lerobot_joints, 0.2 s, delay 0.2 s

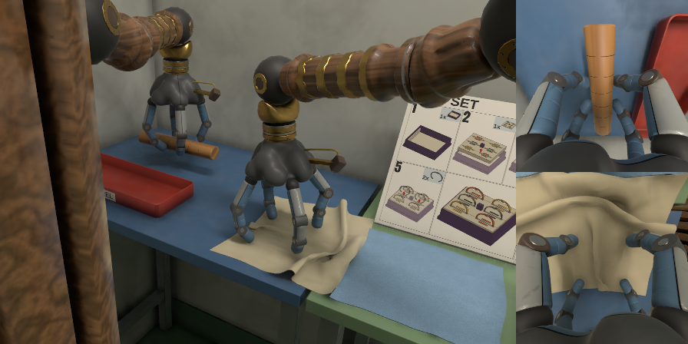R joints 34 36 -108 85 32 -82 -69, 483 -28 25, 0 -13 -99, -74 67 -9, 119, tips 0 -70 179, 69 0 179, 1 69 179, -69 -1 179. L joints -32 17 57 80 -14 -90 24, 617 344 68, 0 0 -100, -68 -74 0, 56, tips 0 39 178, 38 -4 178, 3 -37 178, -38 3 178. Torso joints 634. Base. Camera -175 -326 466, 80 44 -41, 50 -86 6
{"right_j1.pos": 33.6, "right_j2.pos": 35.6, "right_j3.pos": -107.7, "right_j4.pos": 85.1, "right_j5.pos": 31.7, "right_j6.pos": -82.4, "right_j7.pos": -68.7, "right_grip.pos": 61, "right_thumb_x.pos": 0.0, "right_thumb_y.pos": -69.6, "right_thumb_z.pos": 179.0, "right_index_x.pos": 69.5, "right_index_y.pos": 0.0, "right_index_z.pos": 179.1, "right_middle_x.pos": 1.1, "right_middle_y.pos": 68.8, "right_middle_z.pos": 178.6, "right_ring_x.pos": -68.9, "right_ring_y.pos": -1.0, "right_ring_z.pos": 178.5, "left_j1.pos": -32.0, "left_j2.pos": 17.3, "left_j3.pos": 56.8, "left_j4.pos": 80.5, "left_j5.pos": -14.2, "left_j6.pos": -89.8, "left_j7.pos": 23.9, "left_grip.pos": 29, "left_thumb_x.pos": 0.0, "left_thumb_y.pos": 38.6, "left_thumb_z.pos": 178.1, "left_index_x.pos": 37.5, "left_index_y.pos": -3.6, "left_index_z.pos": 177.8, "left_middle_x.pos": 2.5, "left_middle_y.pos": -37.0, "left_middle_z.pos": 177.7, "left_ring_x.pos": -37.6, "left_ring_y.pos": 3.1, "left_ring_z.pos": 177.7, "t1.pos": 634.4, "forward.pos": 0.0, "left.pos": 0.0, "turn_left.pos": 0.0}

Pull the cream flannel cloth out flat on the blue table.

{"right_j1.pos": 30.6, "right_j2.pos": 35.6, "right_j3.pos": -105.6, "right_j4.pos": 83.1, "right_j5.pos": 31.9, "right_j6.pos": -82.8, "right_j7.pos": -68.5, "right_grip.pos": 87, "right_thumb_x.pos": 0.0, "right_thumb_y.pos": -91.8, "right_thumb_z.pos": 179.1, "right_index_x.pos": 91.6, "right_index_y.pos": 0.0, "right_index_z.pos": 179.2, "right_middle_x.pos": -1.0, "right_middle_y.pos": 101.6, "right_middle_z.pos": 177.1, "right_ring_x.pos": -101.2, "right_ring_y.pos": 1.0, "right_ring_z.pos": 176.9, "left_j1.pos": -32.0, "left_j2.pos": 17.4, "left_j3.pos": 56.8, "left_j4.pos": 80.6, "left_j5.pos": -14.2, "left_j6.pos": -89.9, "left_j7.pos": 23.9, "left_grip.pos": 21, "left_thumb_x.pos": 0.0, "left_thumb_y.pos": 32.3, "left_thumb_z.pos": 175.1, "left_index_x.pos": 27.2, "left_index_y.pos": 0.3, "left_index_z.pos": 173.6, "left_middle_x.pos": -0.4, "left_middle_y.pos": -28.0, "left_middle_z.pos": 174.1, "left_ring_x.pos": -28.6, "left_ring_y.pos": -0.5, "left_ring_z.pos": 174.1, "t1.pos": 634.0, "forward.pos": 0.0, "left.pos": 0.0, "turn_left.pos": 0.0}
